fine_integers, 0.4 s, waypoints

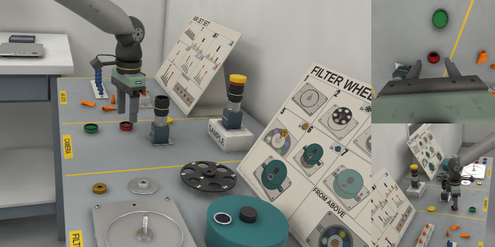R 619 249 907, 0 0 -100, -28 96 0, 60. Camera 431 -694 1292, 33 86 -39, 94 -32 9
61941,24909,90679,-4482,31071,29,6001

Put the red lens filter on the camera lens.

61826,24994,87705,-5160,30966,27,6001
